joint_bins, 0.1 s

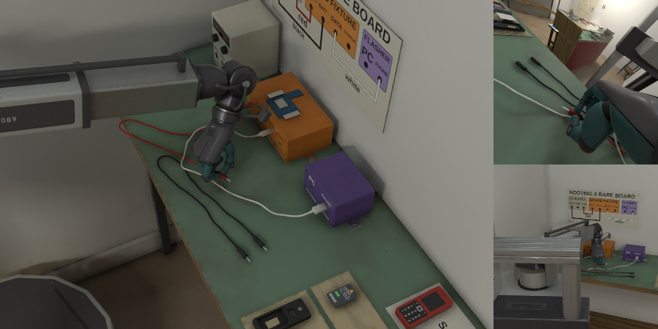R joints 21 79 201 -23 -109 156, 569 -295 880, 3 -16 -99, -100 -8 -2, 0, tips 18 37 104, 19 56 103, 7 32 76, -8 29 69, -17 30 59. Torso joints 702. Camera -9 -1044 1994, 44 50 -75, 74 -67 -1

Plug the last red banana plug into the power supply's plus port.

127 128 128 128 128 127 1 129 129 127 129 127 127 128 129 127 128 128 127 128 128 128 128
